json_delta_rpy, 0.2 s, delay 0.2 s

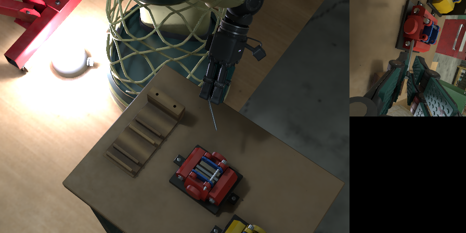R 542 249 139, 71 -11 -70, 64 -32 70, 10. Camera 1081 286 1226, -39 -9 -92, -22 97 -1

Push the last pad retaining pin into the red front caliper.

{"arm": {"position": {"x": 5.8, "y": 12.0, "z": -8.2}, "rotation": {"roll": 11.3, "pitch": -3.7, "yaw": -12.3}, "grip": 0.00}}
